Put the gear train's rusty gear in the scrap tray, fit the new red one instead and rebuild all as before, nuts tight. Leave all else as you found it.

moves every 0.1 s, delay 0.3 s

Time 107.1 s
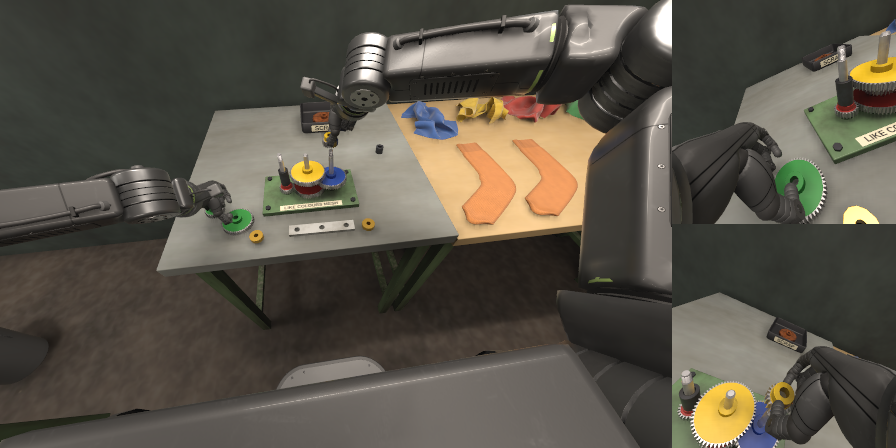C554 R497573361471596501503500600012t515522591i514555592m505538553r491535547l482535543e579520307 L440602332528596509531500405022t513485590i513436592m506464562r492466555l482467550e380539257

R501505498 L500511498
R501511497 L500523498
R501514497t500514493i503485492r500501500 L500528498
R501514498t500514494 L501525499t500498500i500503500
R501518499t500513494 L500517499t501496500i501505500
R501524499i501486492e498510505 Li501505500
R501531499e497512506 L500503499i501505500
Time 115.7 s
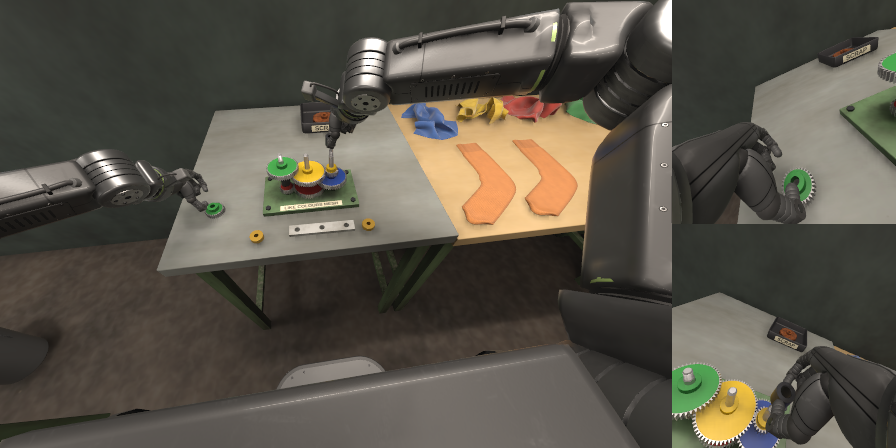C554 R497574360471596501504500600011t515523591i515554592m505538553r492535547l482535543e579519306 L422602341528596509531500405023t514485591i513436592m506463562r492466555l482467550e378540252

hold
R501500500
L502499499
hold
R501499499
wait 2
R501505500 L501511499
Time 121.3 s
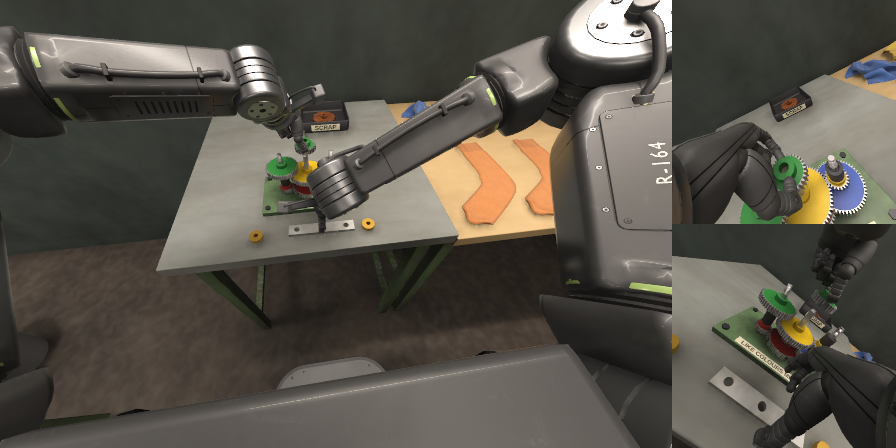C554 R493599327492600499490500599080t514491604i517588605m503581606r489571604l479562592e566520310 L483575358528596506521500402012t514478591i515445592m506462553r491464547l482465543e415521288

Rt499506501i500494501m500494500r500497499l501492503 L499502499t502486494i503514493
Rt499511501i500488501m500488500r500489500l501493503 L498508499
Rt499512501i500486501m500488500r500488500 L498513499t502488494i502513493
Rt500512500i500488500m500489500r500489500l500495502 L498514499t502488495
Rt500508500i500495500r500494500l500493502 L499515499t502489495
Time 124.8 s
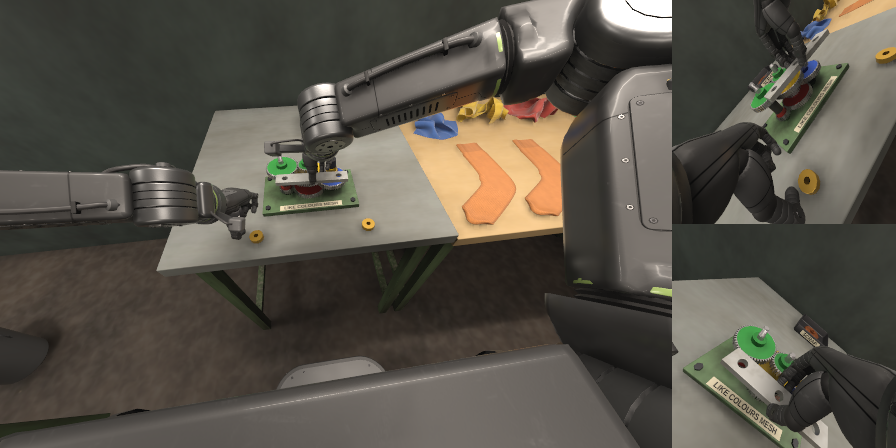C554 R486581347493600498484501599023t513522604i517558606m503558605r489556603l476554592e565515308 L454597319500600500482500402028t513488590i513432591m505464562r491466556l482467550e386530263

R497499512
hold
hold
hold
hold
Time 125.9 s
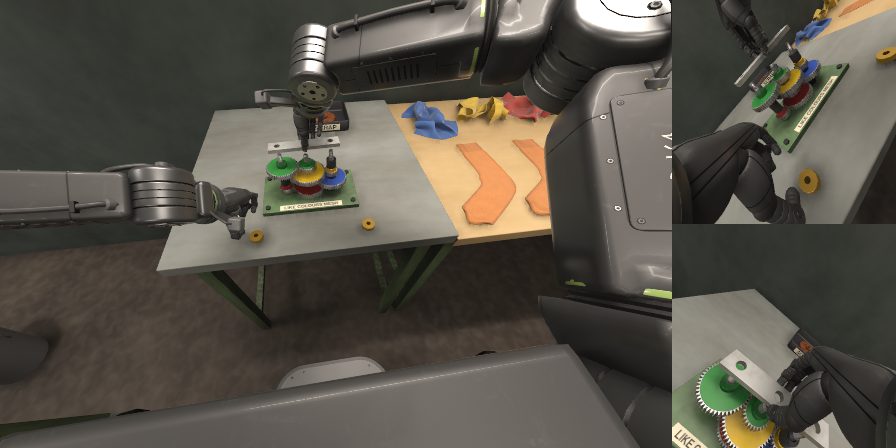C554 R483574358493600498481500598023t512522604i517557605m503558605r490557602l476554592e561516309 L454597319500600500482500402032t514491594i513428597m505464568r491468558l482468551e386530263

Lt499507500m501467507r499457515l493447514
Lt499503499m501484499r501477500l496467498
Li501499500m501493499r500489498l500486494
hold
Lm500499500r500495499l500494497
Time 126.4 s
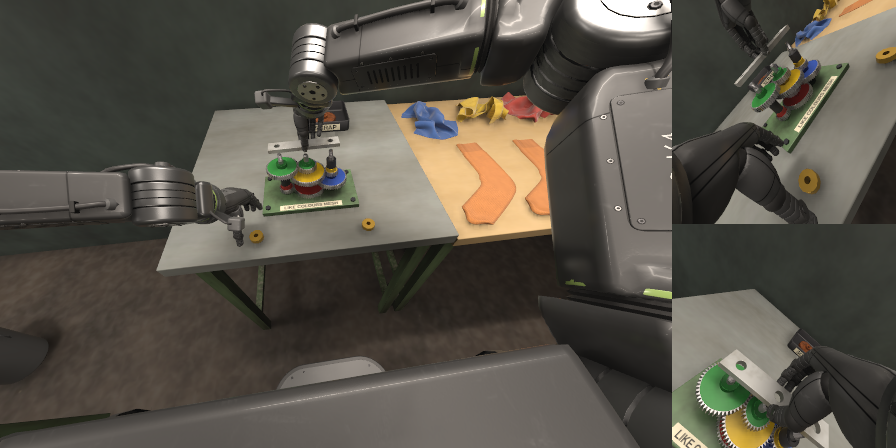C554 R483574358493600498481500598023t512522604i517557605m503558605r490557602l476554592e561516309 L454597319500600500482500402080t513509604i517411604m503413606r489417604l476419589e386530263

R501500499 L501500499t500493501i500502501m500503500r500502500l500503501
R501504498500502500500 L502503499t500487501i500507501m500508500r500508500l500509504
R502510498500504500500 L503507499t500484501i500512501m500512500r500512500l500508504
R502514498 L502507499t500487500i500512500m500512500r500511500l500505503
R501515498 Lt500494500i500511500m500512500r500511500l500507502
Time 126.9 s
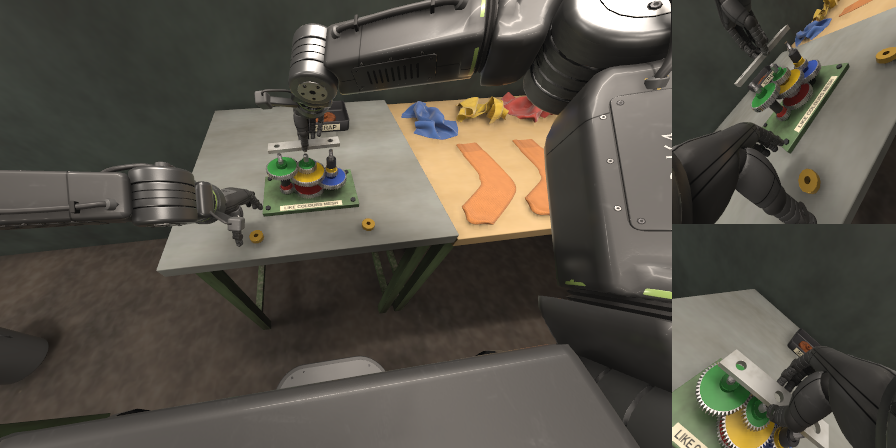C554 R483574358493600498481500598023t512522604i517557605m503558605r490557602l476554592e561516309 L454597319500600500482500402078t513504604i518414605m504414605r489413602l477417588e386530263

R501516498 Li500505500m500507500l500508502
R501517498t500515496i500490497m500499499r500497499 Lt500491500m500502500r500507500l500506501
R501513499t500506499i500496499m500499500r500499500 Lt500497500i500501500m500501500r500501500l500502500
R501508499t500499500i500501500m500501500r500501500 Lt500497500i500504500m500504500r500503500l500502500
Rt500499500i500501500m500501500r500501500l500502500
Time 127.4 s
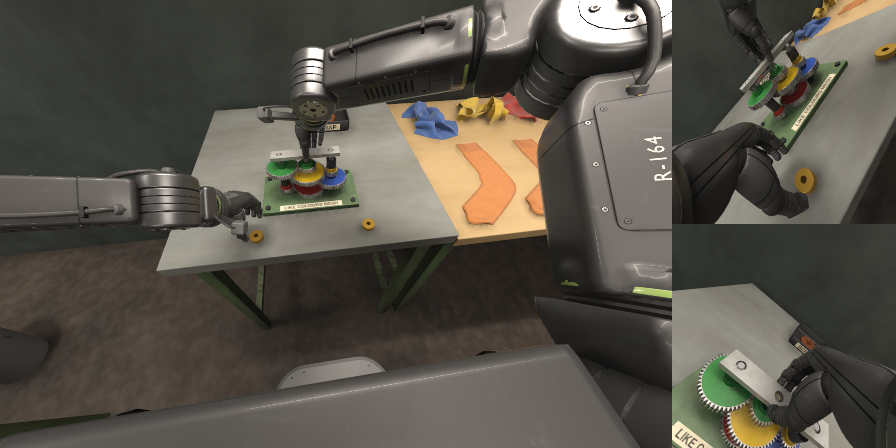C554 R483581358493600499484500599023t512521604i517557605m503558605r490557602l476554592e560519310 L455599319500600500482500402051t513492604i518428606m504429605r489429602l476428592e386531264

R501499499t500499500i500502500m500502500r500502500l500503500 Lt500493500m500501500
R501489499t500498500i500502500m500503500r500503500l500504500 Lt499500500m500501500
R503478497i500502500e503489495 Li500501500
R514473489500498500500t500493500i500507500m500507500r500508500l500510500e516484490
R526475479500495499500t500493500i500508500r500508500l501511500 Lt500502500
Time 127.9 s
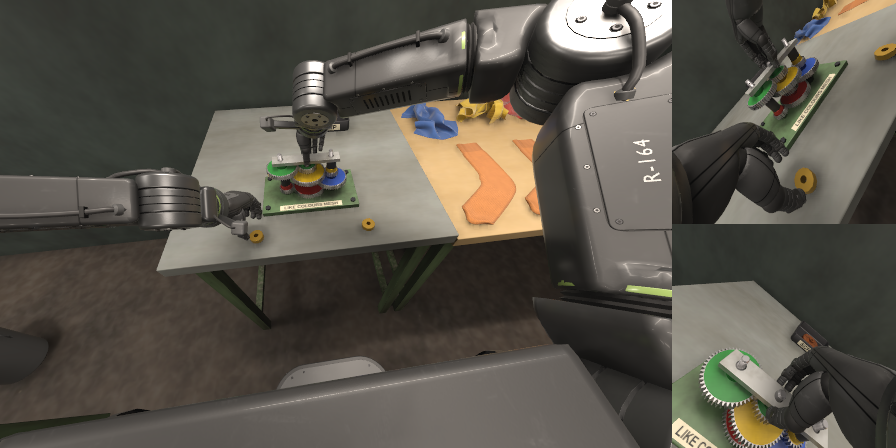C554 R483581358493600499484500599029t512519604i517560606m503561605r490560602l476557592e560519310 L455599319500600500482500402042t513486604i518432606m504432605r489431602l476430592e386531264

R538489470500493498500t500494500i500506500l501510500 L502499499
R544504465500492498500 Le502496502
R547516463500492498500
R547521462500491498500
R546523462500491497500
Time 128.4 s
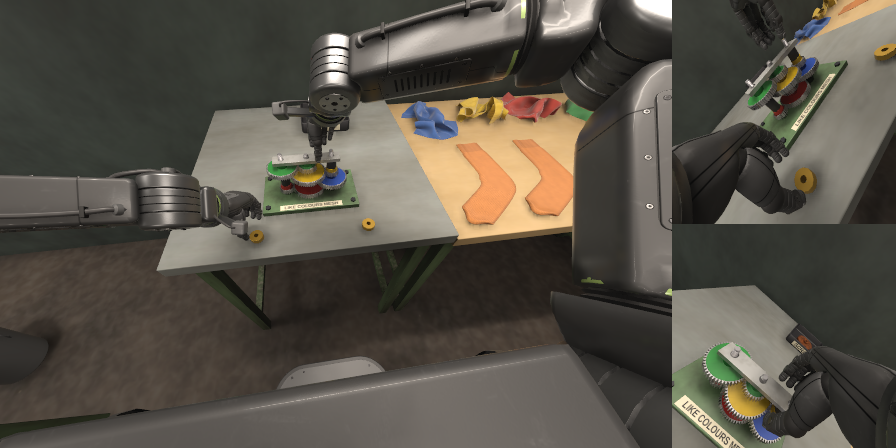C554 R494576350494600499478500597043t512512604i517567606m503567605r490568602l477569592e573514305 L455599319500600500482500402044t512489604i518432606m504432605r489431602l476430592e386531265

R545525462500491497500m500501501e547513480
R542530464500491497500e543517481
R537536468500490497500
R527540476500491498500e529532493
R517540485500492498500e519534500
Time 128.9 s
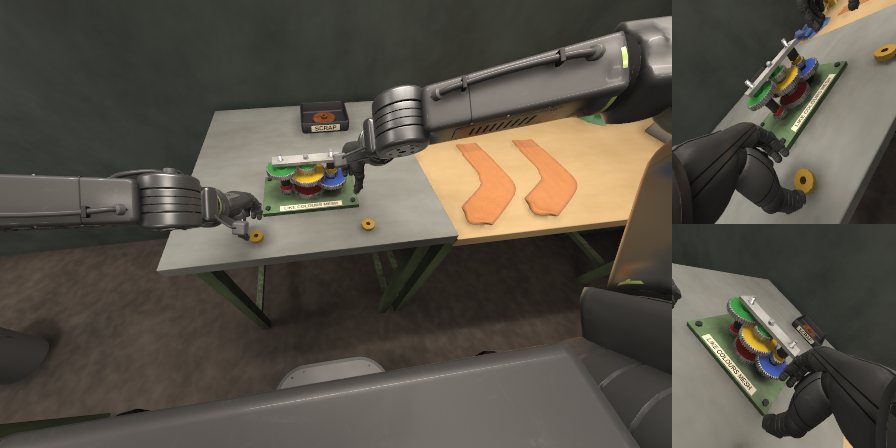C554 R515587334498600500464499593044t512511604i517567606m503568606r490568602l477570592e594519298 L455599319500600500482500402044t512489604i518432606m504432605r489431602l476430592e386530265

R508529492
hold
hold
hold
R500500499
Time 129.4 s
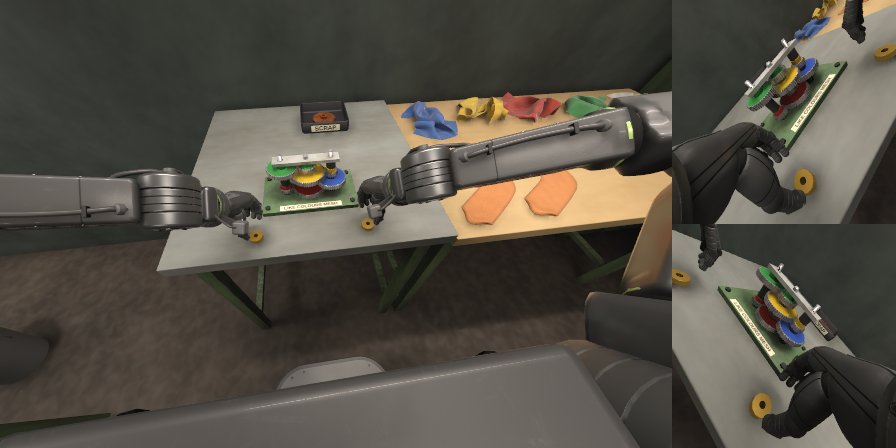C554 R520600329500600500456500590044t512511604i517567606m503568606r490568602l477570592e602530296 L455600319500600500482500402044t512489604i518432606m504432605r489431602l476430592e386530265

hold
R500505500 L500505499
R499515500 L499516499
R499524500 L499525499
R499527500 L499527500e500522508
R500522499t500505500i500495500m500494500r500495500l500496500 L500522500t500495500i500505500m500505500r500505500l500504500e499522506
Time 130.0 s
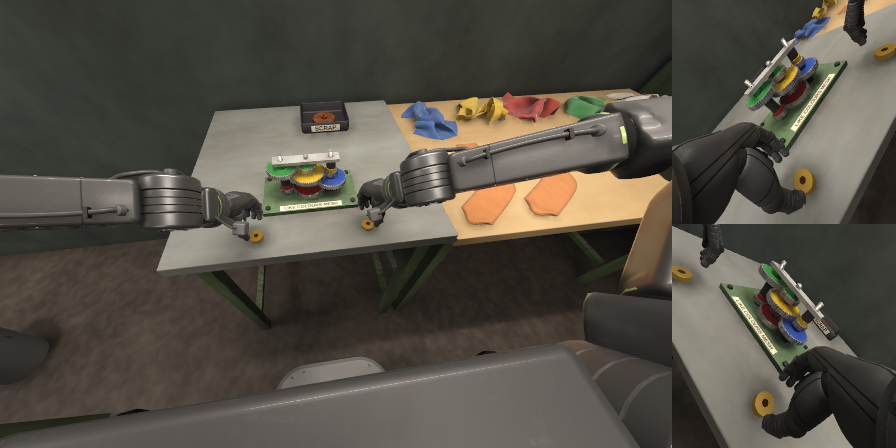C554 R520602329500600500456500590044t512511604i517567606m503568606r490568602l477570592e601531297 L455601319500600500482500402044t512489604i518432606m504432605r489431602l476430592e386531265

R500513499t500511500i500489500m500489500r500489500l500491500 L500513499t500489500i500511500m500511500r500511500l500510500
R501506499t500512500i500488500m500487500r500488500l500490500e502508501 Lt500488500i500512500m500512500r500512500l500511500
Rt500511500i500489500m500489500r500488500l500490500 Lt500489500i500512500m500512500r500512500l501511500
Rt500500499i500498499m500499499r500494500l500492500 L500500499t500500499i500502500m499500500r500506500l501505500
Rt501506498i500496498m501499498r500496500 Lt501494498i500503498m500500499l500504500
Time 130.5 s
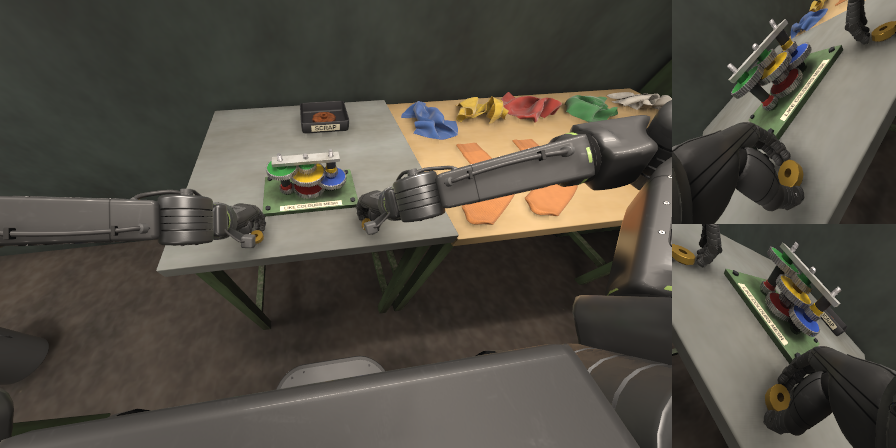C554 R520610329500600500456500590027t512519605i517558606m503558606r490557603l477561592e600536300 L455609319500600500482500402027t512481605i518441606m504442606r489442603l476440592e386538267

Rt501513497i500495498m501498498 Lt501487496i500505497m500501498
Rt502516496i500492498m500496499 Lt502483496i499507498m500503499
R499495499m500496499 L501495499t501485497m500504499
R499484500500499500500i499491498m500495499r500499500l500499500e502497497 L501484500501501500500i499509498r500501500
R494472506501497500500t501514497i499490498m500494498 L504472508501502500500t501488497i500511497m500505498
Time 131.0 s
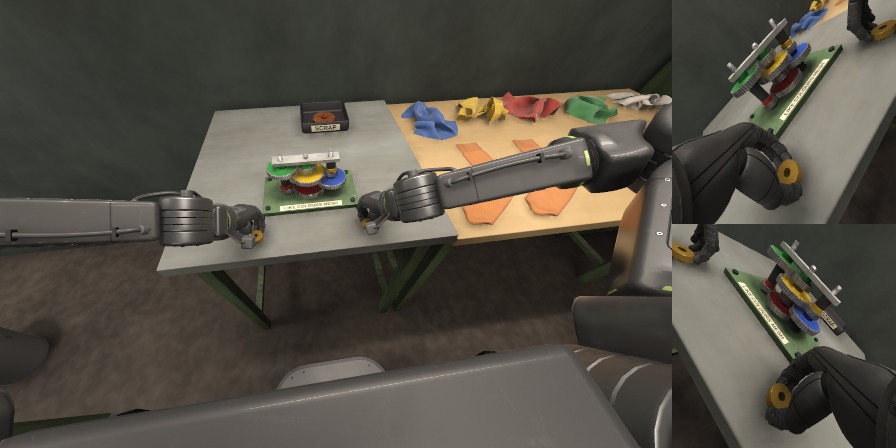C554 R520610329500600500456500590026t513520604i518558605m503558605r490552603l477554592e601537300 L454610320500600500482500402026t513480604i518442605m503441605r489447603l476445592e385538267

R487461517501496500500 L508460520500504500500
R479454528500495500500 L513454533500505500500t501487497i500510498
R474452536500494500500 L516452541500506500500
R471451539500494500500e472473510 L518452546500506500500
R470451540501494501500e469475510 L519451547501506500500
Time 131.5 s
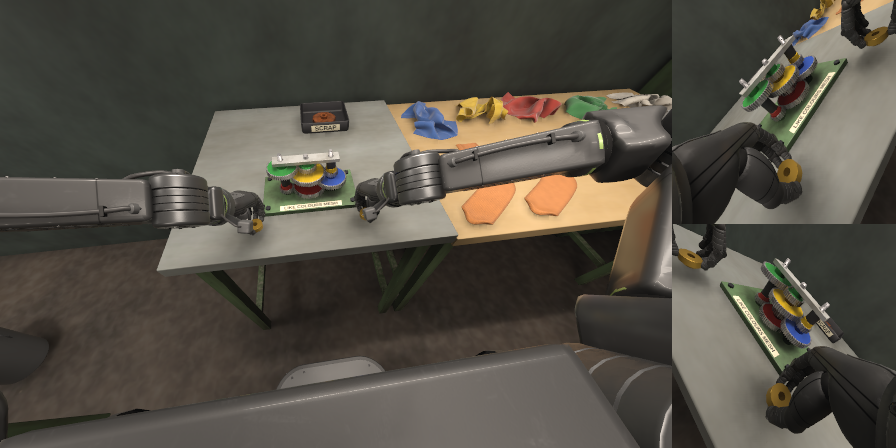C554 R517599334500600500453500588026t513520604i517558606m503558605r490551603l477553592e599532300 L457598325500600500479500402025t513480604i518442605m503442605r489448603l476446592e387532268

R470451540501494501500 L519451547501506500500
R469451540501494501500 L519451546501506500500e531482521
R472460537501494500500 L518460542501506500500e530487521
R477477530501495500500 L515477535
R484492521 L511492524501503500500
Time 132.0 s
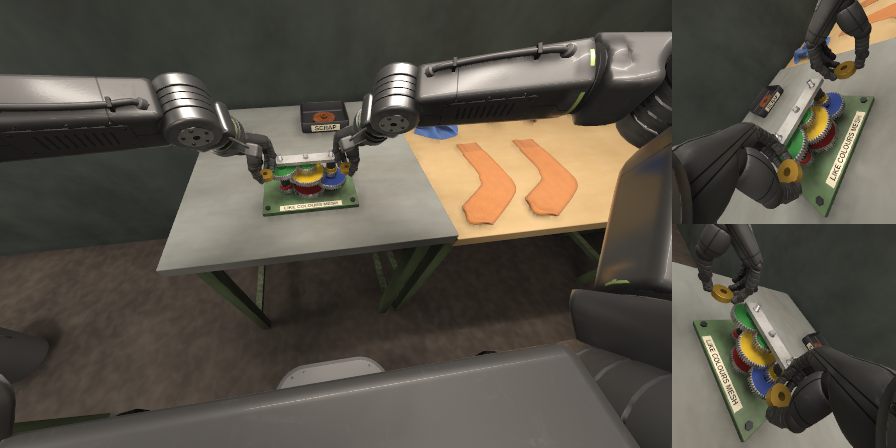C554 R504578351500600500445501584026t513520604i517558606m503558605r490551603l477553592e586522304 L464578345499600499470499405025t513480604i518442606m503442605r489448603l476446592e399522276

L506500513
hold
L500499500
R500499499
hold
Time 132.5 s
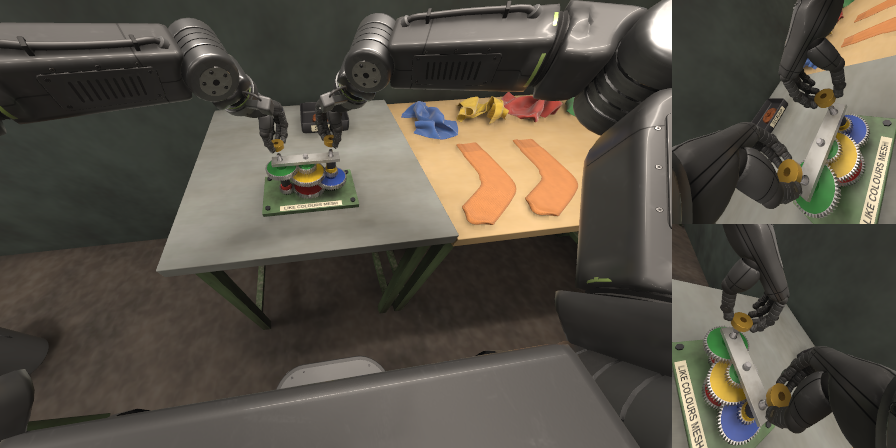C555 R497573360501600500441500581026t513520604i517558606m503558605r490551603l477553592e578521307 L468573356499600500466500406025t513480604i518442606m503442605r489448603l476446592e406521281

hold
hold
hold
R501505497 L500505498
R501511496 L500511497
R500515496 L500515497
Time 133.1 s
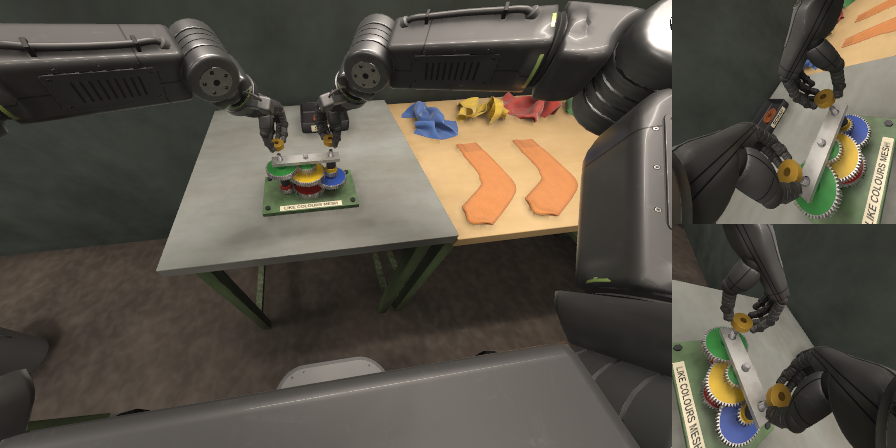C555 R497573360500600500441500581026t513520604i517558606m503558605r490551603l477553592e578521307 L468573356499600500466500406025t513480604i518442606m503442605r489448603l476446592e406521282

R500515498t500511497i500493498m501496499 L500515498500500499500t500490497i499507498m501503499
R500510498t500504500i500498500m500499500 L500510499t500497500i500502500m500501500
R500505499t500499500i500501500m500501500r500501500l500501500 L500506499t500501500i500499500m500499500r500499500l500499500
Rt500499500i500501500m500501500r500502500l500502500 Lt500501500m500499500r500498500l500498500
R502501499t500498500i500502500m500502500r500503500l500503500 L501501496t500501500i500498500m500498500r500497500l500497500
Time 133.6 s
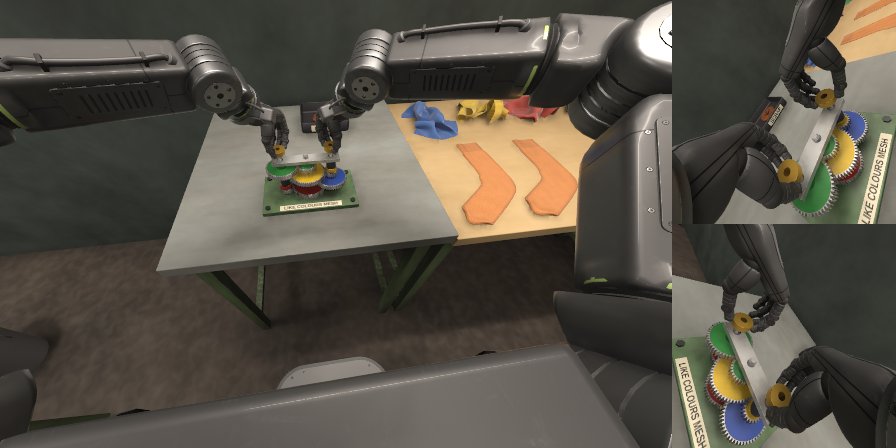C555 R497578359500600500441500581026t512520604i518558606m503558605r490551603l477553592e578524308 L468577355500600500466500406026t512480604i518442606m503442605r489448603l476446592e405524282

R513500499t501498500i500502500m500502500r500503500l500503500 L506500488t500502500i500497500m500497500r500497500l500497500
R522500502t501495500i500506500m500505500r500507500l500507500 L513499478t500505500i500494500m500494500r500493500l500493500
R516499512t500496500i500505499r500511500l500511500 L521498477m500495500r500490500l500490500e506491500
R500499520 L527499483m501500499r501493499e513491505
R484498513i500500499e476501510 L520499502i499500500
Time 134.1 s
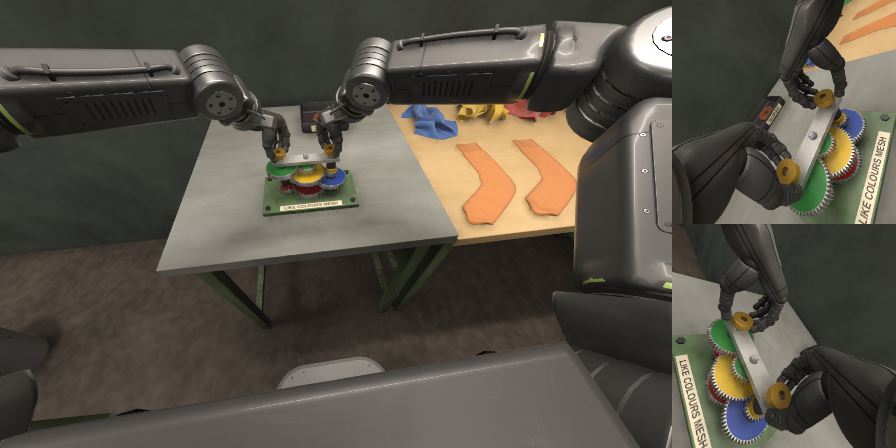C555 R500579360500600500441500581034t513516605i518564606m503562606r490555603l477557592e582524307 L470579353500600500466501406036t512483605i518437606m502433606r489441603l476441592e405523281

R473499498500500500500i500499500e475496508 L507499522m500503500r502507498l501499499
R468500484e478493505 L489500530r500503499
R469500475t503502500e482493503 L476500526t500499500m500502500r500501500
R478499466t508508500e493491498 L467499518
R491499462t507510500e504490494 L464499509t500499500
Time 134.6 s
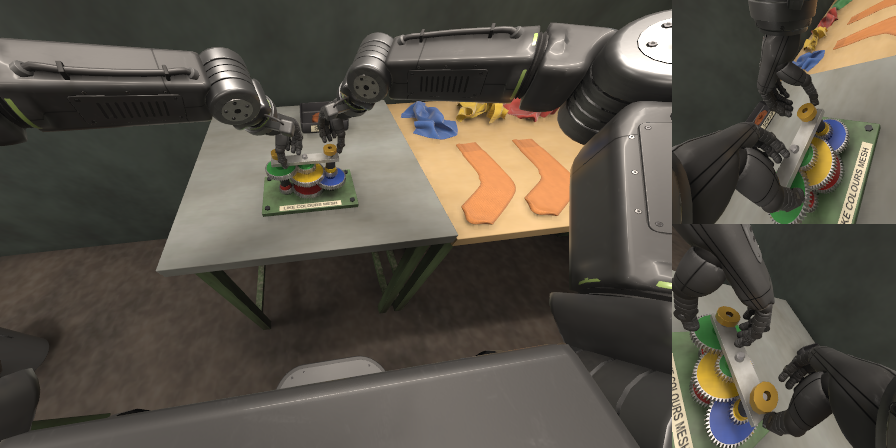C554 R496579364500600500441500581043t507510604i518565605m503565606r490565603l477567592e575524309 L475578354500600500466500406040t512487604i517435606m503434605r490434602l477433592e409522285

R507499474t502503500 L468499494t492496500
R518500493t499500500 L479500480t491491499
R525500508 L498500474t497496499
R529500515 L515499476t500499500
R531500518r499494499 L526499482
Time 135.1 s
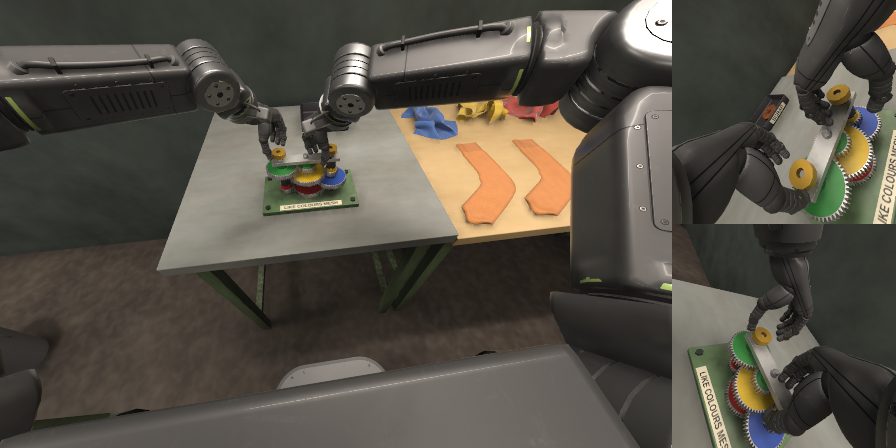C554 R492579352500600501441500581037t514515604i518565605m503565606r490565603l477567592e577521308 L463578359501600500466500406040t513488605i517435606m503435605r490434602l477433591e403525281

R529500520m500496499r499492499 L533499484i501505499
R516499525m500492498 L535499484i503511499e517492510
R499499527i498494500m500496499r500499500 L533499487i502512499m502508499
R481498515m500499500r500501500 L521499505i501503500m501510499r501506500
R471500499i500499500m500501500e474496508 L506500524i500499501m500503500r501509500
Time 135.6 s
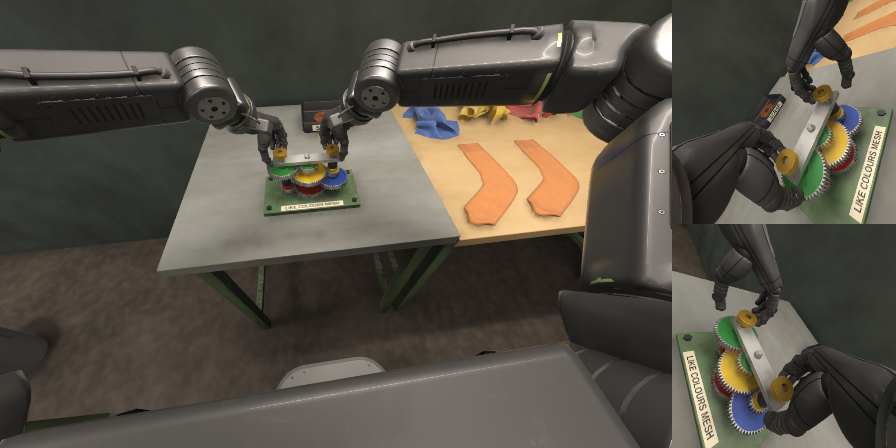C555 R502579360500600500441500581039t512514604i518567605m503565605r489564602l477567592e583524305 L471578350500600501466501406042t512486605i517434605m502428606r488429602l477433591e405522280

R467500485 L489501531r500504500
R469500476m500501500 L477500526m500499500r500501500
R478499466500500501500t509508501 L467500517m500499500r500499500
R491499462t507510500 L463499509
R508500474t502503500 L468500494e480502486
